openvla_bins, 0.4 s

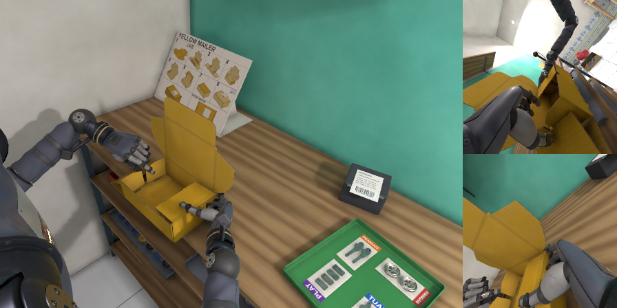R -82 120 841, -71 -37 60, 70 -30 65, 64, tips 23 -9 123, 16 96 126, 6 43 74, -10 41 67, -22 39 59. L -250 46 912, 56 65 52, -67 -1 74, 41, tips 15 -7 124, 15 -82 125, 6 -44 74, -10 -40 66, -21 -39 60. Base. Camera 1501, 6 -79 -61

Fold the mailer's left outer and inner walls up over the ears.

128 128 128 128 128 128 160 126 128 127 128 128 128 128 128 128 128 128 128 128 128 128 128 128 128 128 128 128 105 128 125 128 128 128 128 128 128 128 128 128 128 128 128 128 128 128 128
